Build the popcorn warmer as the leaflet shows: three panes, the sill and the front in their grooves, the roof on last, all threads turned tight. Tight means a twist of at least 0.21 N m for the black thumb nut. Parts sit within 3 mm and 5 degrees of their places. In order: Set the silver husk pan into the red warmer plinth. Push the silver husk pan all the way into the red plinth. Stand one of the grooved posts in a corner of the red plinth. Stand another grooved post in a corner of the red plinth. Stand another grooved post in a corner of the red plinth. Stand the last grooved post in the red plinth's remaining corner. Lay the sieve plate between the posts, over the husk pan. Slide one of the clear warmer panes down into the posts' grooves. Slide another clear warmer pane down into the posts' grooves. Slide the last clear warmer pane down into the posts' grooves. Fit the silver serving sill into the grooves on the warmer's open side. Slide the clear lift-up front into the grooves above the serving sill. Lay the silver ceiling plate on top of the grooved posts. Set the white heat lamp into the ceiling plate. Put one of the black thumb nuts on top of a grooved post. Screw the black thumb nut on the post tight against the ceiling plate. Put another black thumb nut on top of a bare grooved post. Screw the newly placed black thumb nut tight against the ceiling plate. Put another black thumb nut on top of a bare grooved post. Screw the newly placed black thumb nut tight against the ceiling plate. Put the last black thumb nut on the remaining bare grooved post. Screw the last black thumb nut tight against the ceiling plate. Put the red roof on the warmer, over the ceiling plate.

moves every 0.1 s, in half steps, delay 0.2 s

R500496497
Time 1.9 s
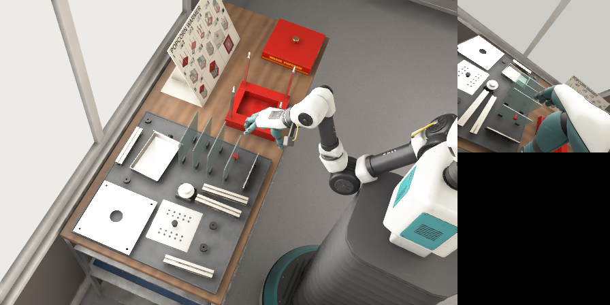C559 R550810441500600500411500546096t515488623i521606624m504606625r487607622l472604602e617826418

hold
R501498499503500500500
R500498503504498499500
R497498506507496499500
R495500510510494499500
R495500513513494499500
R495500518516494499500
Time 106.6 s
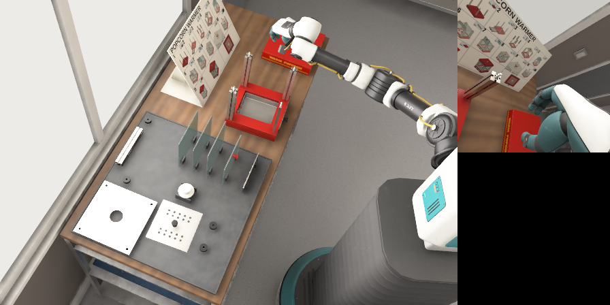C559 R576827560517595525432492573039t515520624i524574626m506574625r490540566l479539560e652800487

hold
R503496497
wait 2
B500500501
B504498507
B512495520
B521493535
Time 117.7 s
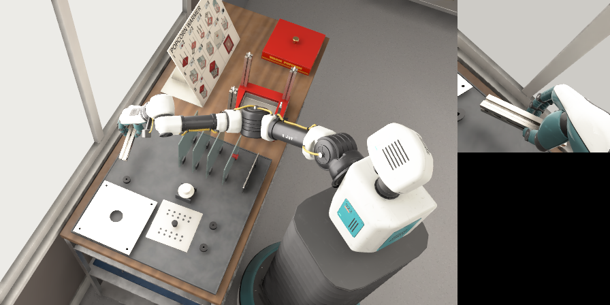C559 R441858475492599509403491522021t515528624i524563626m507563625r490543556l478542551e548830468

R521412450548476496500i497486495
R521412450547476497500
R520414451547476497500
R520414451550476497500
R521416453550476497500
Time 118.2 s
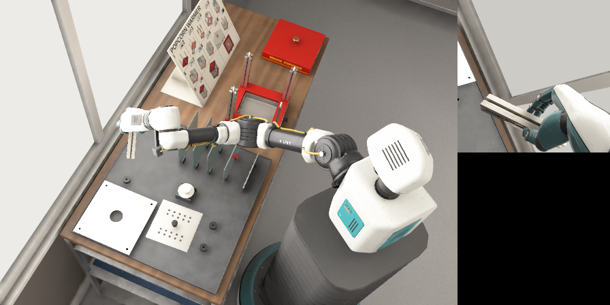C559 R446836463489587548401489496021t516528624i524563626m507563625r490543556l478542551e542835457

R520424457542480498500
R518436464535484497500
R513452476526488498500
R508468485517492501500
R504484493508496500500
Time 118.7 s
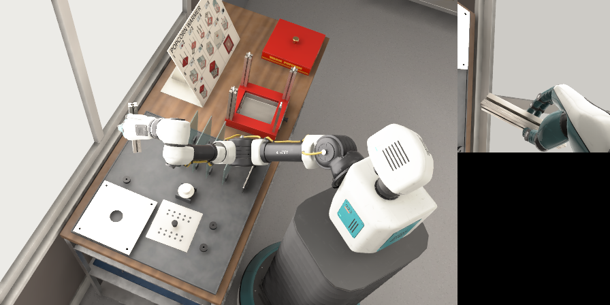C559 R450816454479564574403497475021t516528624i523563626m507563625r490543556l478542551e536838441

R504492496
hold
hold
hold
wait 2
R501496499
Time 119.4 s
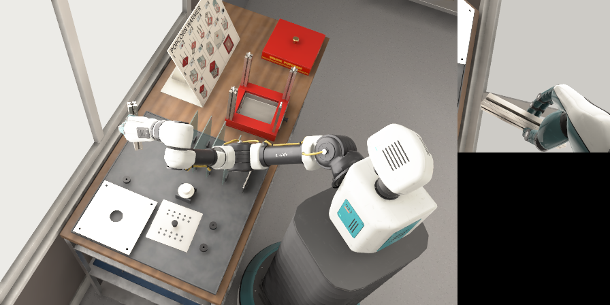C559 R450814453477560577404499472021t516528624i523563626m507563625r490543556l478542551e536839440

hold
hold
Rt502526491m499489496
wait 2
B498501497
B493505487
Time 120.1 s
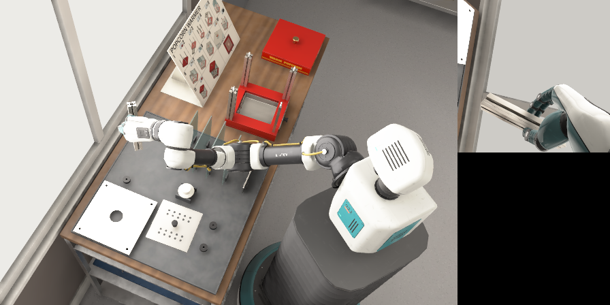C559 R450814453477560577404499472021t516528624i523563626m506563625r490543556l478542551e536839440

B487511472
B480516458
B474521447
B469525437
B466527431
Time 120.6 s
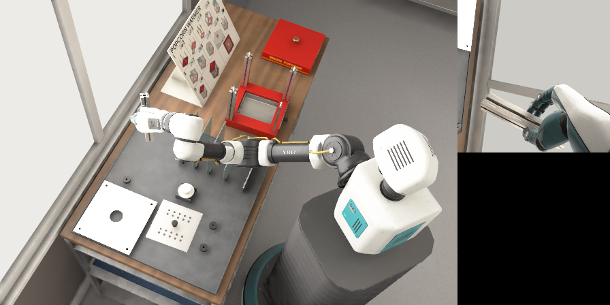C559 R466814467485560579402499482021t516528624i523563626m506563625r490543556l478542551e555839448

B465529428
B466529428
B467527431
B470524438
B475521447
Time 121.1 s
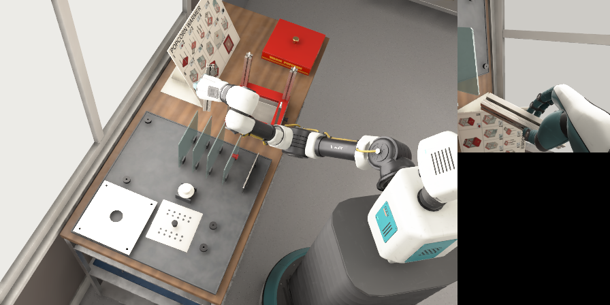C559 R518814498506560580400499508021t515528624i523563626m506563625r490543556l478542551e598839456

B480516459
B486511472
B494505487
hold
hold
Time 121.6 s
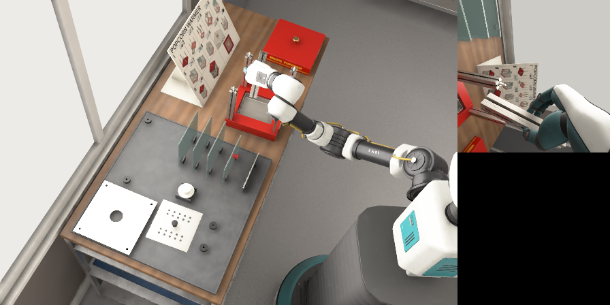C559 R553813510518560578403498524021t515528624i523563626m506563625r490543556l478542551e620839457

hold
hold
hold
hold
hold
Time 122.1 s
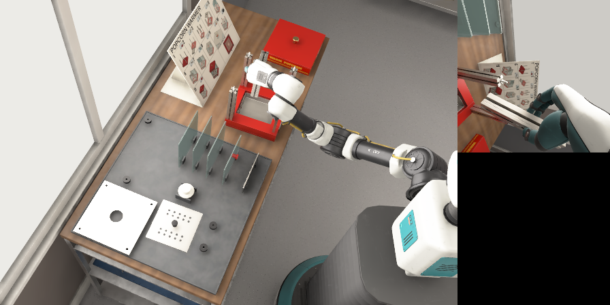C559 R552814511518560578403499524021t515528624i523563626m506563625r490543556l478542551e620839457

hold
R512494489504502499500
R526492478511504498500t501525491
R546492462520506495500
R564492451527510491500
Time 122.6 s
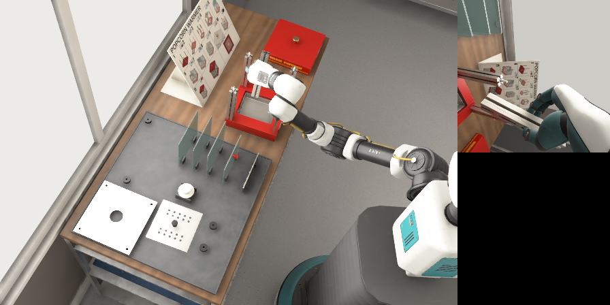C559 R553814509519558579403499525021t515528624i523563626m506563625r490543556l478542551e621840456

R572492446531512490500
R570492445531512490500
R554492458523510492500
R535494473516506493500
R517496486507504496500
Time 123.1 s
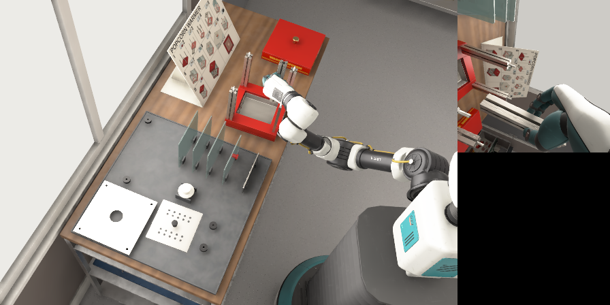C559 R569812498530535589405499532020t514528624i523563626m506563626r490543556l478542551e628852448

hold
hold
hold
hold
R504496499
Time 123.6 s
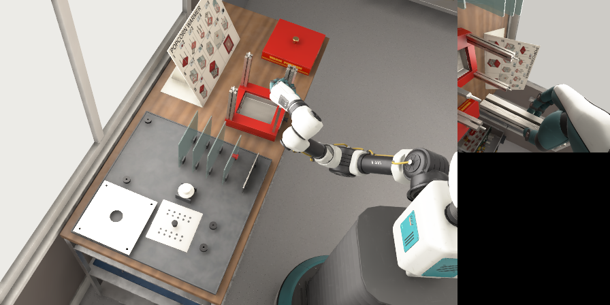C559 R572811496532531589406500534020t514528624i523563626m506563626r490543556l478542551e629853446

R504498502
R504500504
R503500506
R503500503
hold
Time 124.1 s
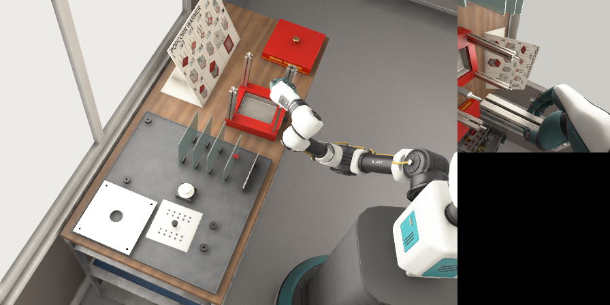C559 R573812497533531589406500534020t514528624i523563626m506563626r490543556l478542551e630853448

R503500497
R503502497t503525492m499488495
R501506499
R500506497
R502506496
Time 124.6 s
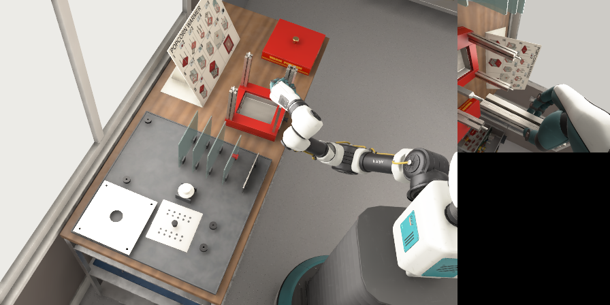C559 R573814497532531589406500534021t515528624i523563626m506563625r490543556l478542551e632853448

R502508496
R502508496
R501508499
R501506499
R503506497
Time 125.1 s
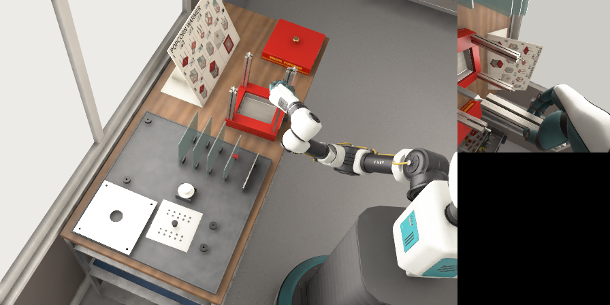C559 R573817497532531589406500534021t515528624i523563626m506563625r490543556l478542551e634855448

R502506496
R502508496
R500508497
R501508499
R503506497
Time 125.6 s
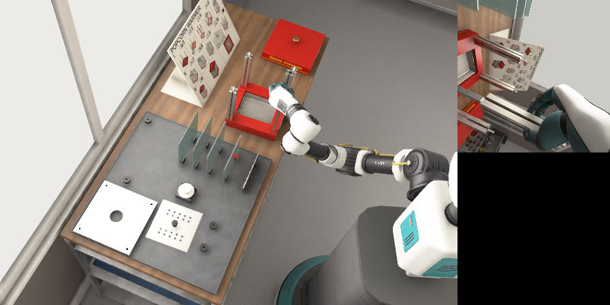C559 R573820497533531589406500534021t515528624i523563626m506563625r490543556l478542551e636856448

R502504496
R502504496
hold
hold
hold
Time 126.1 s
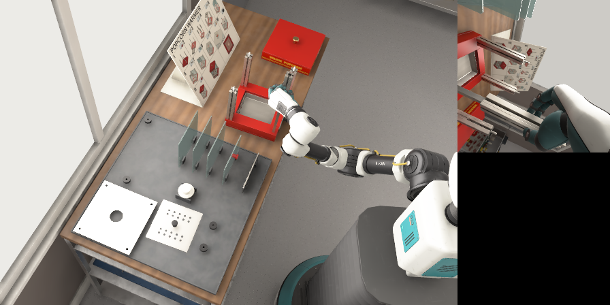C559 R573822497533531589406500534021t515528624i523563626m506563625r490543556l478542551e637856447

R500502497503500500500
R500514494
R502532493506498500500
R500546492507498499500
R500562492507498499500
R502572493507500499500
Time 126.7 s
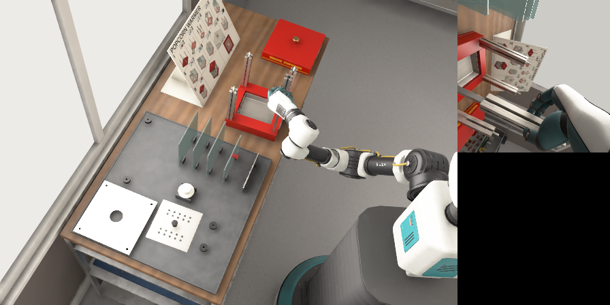C559 R573827496532528591406499534021t515528624i523563626m506563625r490543556l478542551e642859445

R502580496506500500500
R500584497
R500582497
R501576499
R501564499
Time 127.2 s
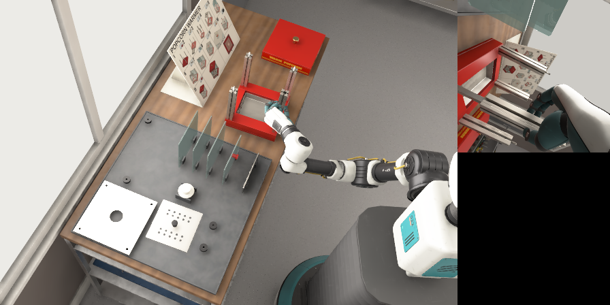C559 R573847496532524592406498533021t515528624i523563625m506563625r490543556l478542551e652865439

R501548499500498500500
R501530499
R501516499
R501504499
hold
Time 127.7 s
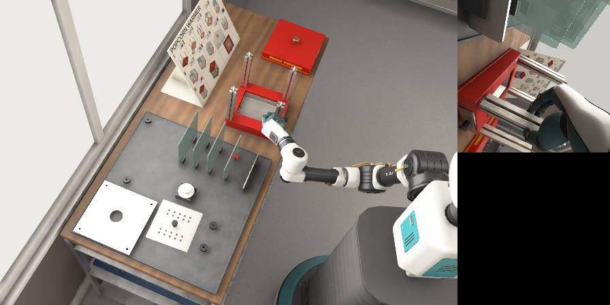C559 R573861496531524592405498533021t515528624i523563625m506563625r490543556l478542551e656866436

hold
R501498499t502513497i499493498m500494498
Rt501500500i500499500m500499500
Rt500498500i500502500m500502500
Rt500496500i500504500m500504500
Rt500492499i500511499m500510499r500499502l500499501
Rt501493500r500497503l501497503
Rt501497500i500506500m500506500r500498506l500499504
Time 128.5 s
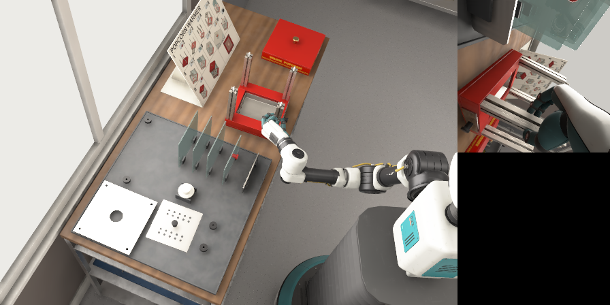C559 R573862496531524592405498533027t514524625i523566626m506566626r490543556l478542551e656866436

Rr500499504l501498504
Rr500500503l501499506
Rt500501500r500500502
Rm500499500r500500502l500500503
Rr500500502
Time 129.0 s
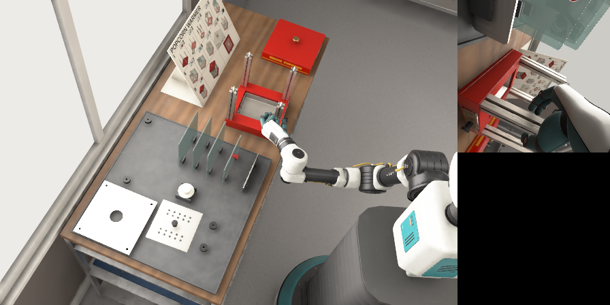C559 R573862496531524592405498533040t515520625i523574625m506574625r490540562l479539557e656866436

Rr500500502l500500501
Rr500500502
R500492497r500500502
R500484497
R500468497
R501450499
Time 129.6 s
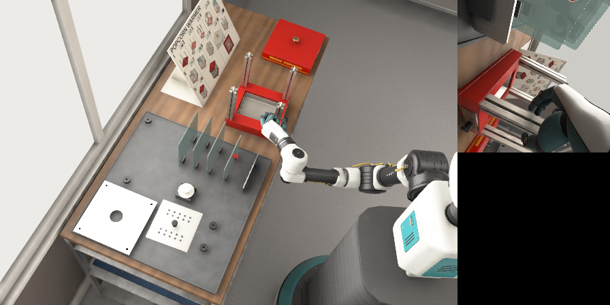C559 R573861496531524592405498533039t515520625i523574625m506573625r490540566l479539560e656866436

R501432499
R500414497
R500410497
R500418497
R501434499
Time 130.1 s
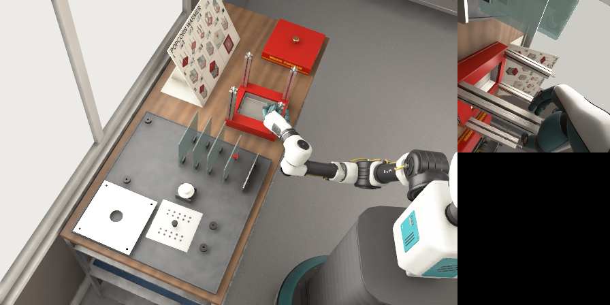C559 R573843496531524592405498532039t515520625i523574625m506573625r490540566l479539560e650864441

R501452499
R500472497
hold
hold
hold
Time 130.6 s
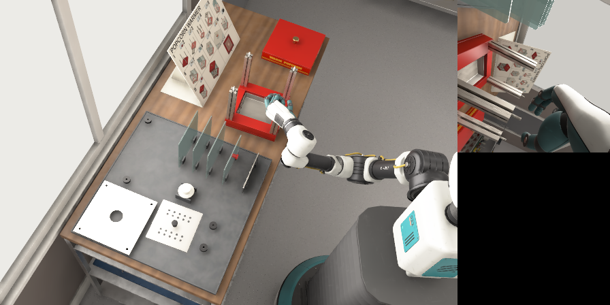C559 R573833496531524592405498533039t515520625i523574625m506573625r490540566l479539560e645862443

Rt500499500i500501500
Rt500493501i499509502m500491495
Rt500481501i496519501m499475477
Rt500473500i493527499m500473462
Rt500475497m501481458
Ri495513497m501493475
Rm500500488
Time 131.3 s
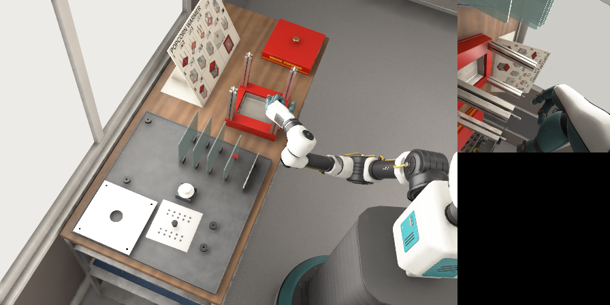C559 R573833496531524592405498533063t515495625i517601626m506544588r490540566l479539560e645862443

Ri499503499m500500495
hold
hold
Rm500500499
hold
B502499502
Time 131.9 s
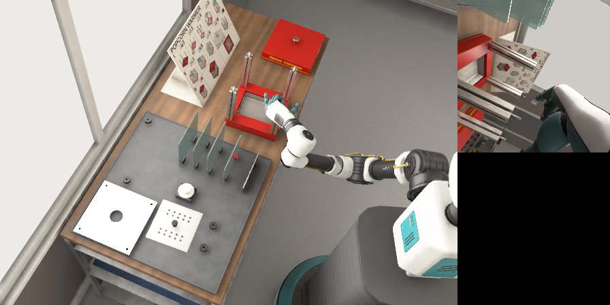C559 R573833496531524592405498533072t515488623i515606624m506543575r490540566l479539560e645862443

B509495514
B521489531
B530485545
B534484550
B530485543
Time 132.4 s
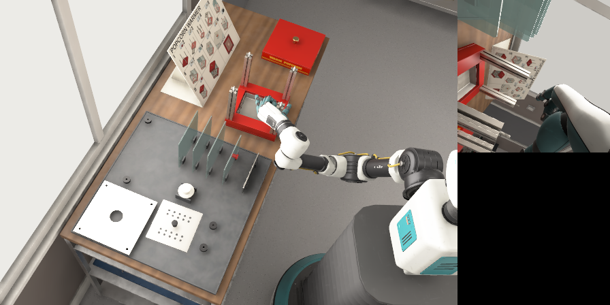C559 R555833492523524594403497524072t515488623i515606624m506543574r490540566l479539560e631861445

B520490528
hold
hold
hold
hold
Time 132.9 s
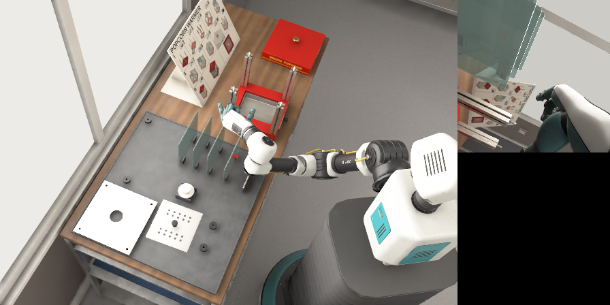C559 R534833486515524596401498516072t515488623i515606624m506543574r490540566l479539560e615862446

hold
hold
hold
hold
hold
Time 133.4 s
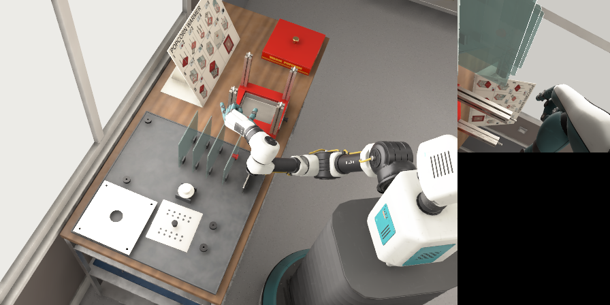C559 R534833486515524596401498516072t515488623i515606624m506543574r490540566l479539560e615862446

hold
hold
hold
hold
hold
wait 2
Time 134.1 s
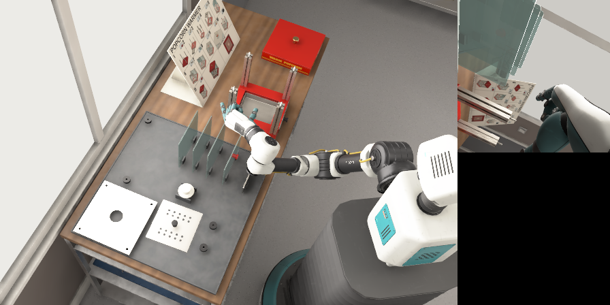C559 R534833486515524596401498516072t515488623i515606624m506543574r490540566l479539560e615862446

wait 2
R500496497t500502501i500499500
R496496487496496498500t501518502i500489502
R488496476490494495500
R476498454480488494500t500514501i500485501
R464500435472482491500t500510500i500488500
R454500419465476486500t500512500i500489500
R449504411461472485500t500512500i500489500
